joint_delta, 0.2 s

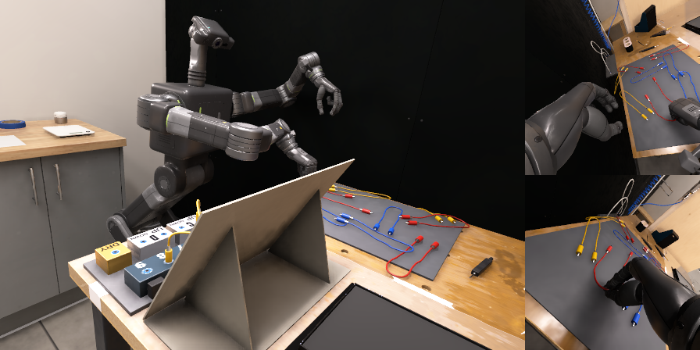R joints 87 -1 -93 99 38 -94 96, 452 128 903, 14 0 -99, 99 5 14, 0, tips 16 42 124, 24 47 125, 7 47 125, -10 43 56, -22 42 51. L joints 112 72 -70 116 87 -85 48, 441 292 1156, 9 -17 -98, -100 0 -9, 27, tips 15 -26 124, 23 -68 125, 6 -68 126, -10 -40 66, -21 -39 59. Torso joints 256. Base. Camera 808 -956 1292, -43 85 -32, 88 47 8

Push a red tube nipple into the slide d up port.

R495497482499494510515500t500513495i498494498m499494497r500500500l501499500 L499501499501499501500501t500500500m500500500r500500500l500500500 B500500500
